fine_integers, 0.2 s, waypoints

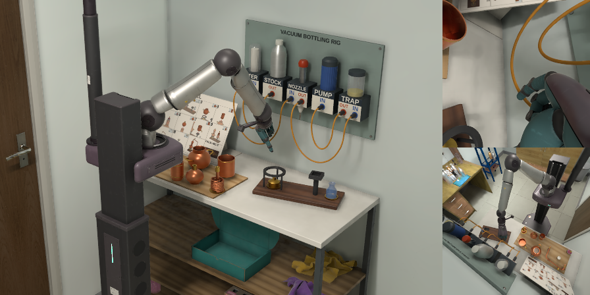R 600 -161 191, 31 -23 -92, 60 80 0, 53, tips 15 0 124, 15 93 125, 7 43 74, -10 40 66, -21 39 59. Base. Camera -1631 -1690 1354, 72 57 -40, 63 -78 1
59954,-16129,19089,8678,26208,-1704,5327,1488,0,12445,1509,9320,12505,663,4334,7363,-997,3988,6569,-2122,3897,5926,0,0,0

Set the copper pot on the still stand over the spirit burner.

58660,-9165,19512,6582,26758,-1283,5303,1503,-5,12422,1524,9316,12477,591,4322,7287,-1002,4003,6528,-2096,3898,5926,-9,9,-1
